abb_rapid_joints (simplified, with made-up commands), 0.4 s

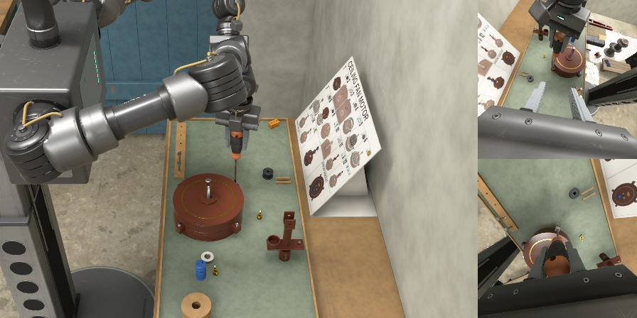R joints 106 -11 -111 85 -67 19 -70, 481 60 211, -1 -1 -100, 97 -24 0, 33. L joints 70 61 -55 115 -72 24 60, 462 244 289, 1 -71 -71, -100 -1 0, 46. Torso joints 811. Base. Camera 405 -1148 1294, 5 73 -69, 100 -4 4
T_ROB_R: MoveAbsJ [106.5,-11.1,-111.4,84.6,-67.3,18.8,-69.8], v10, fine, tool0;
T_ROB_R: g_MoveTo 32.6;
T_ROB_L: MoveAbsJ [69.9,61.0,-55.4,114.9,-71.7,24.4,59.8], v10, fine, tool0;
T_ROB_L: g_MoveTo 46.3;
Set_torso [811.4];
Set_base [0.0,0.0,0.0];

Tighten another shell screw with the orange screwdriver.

T_ROB_R: MoveAbsJ [104.2,-10.2,-108.0,84.0,-70.9,16.4,-15.3], v40, fine, tool0;
T_ROB_R: g_MoveTo 0.4;
T_ROB_L: MoveAbsJ [70.0,61.0,-55.4,114.8,-71.7,24.5,59.8], v10, fine, tool0;
